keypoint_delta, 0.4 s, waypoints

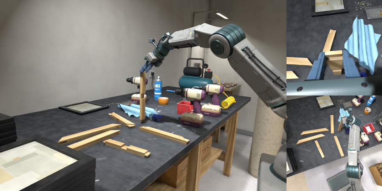R 8 85 1148, -56 71 43, 60 -1 80, 30. Base. Camera 402, 1 20 98, 100 -3 0

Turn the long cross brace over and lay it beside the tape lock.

R482527526470443529465443522
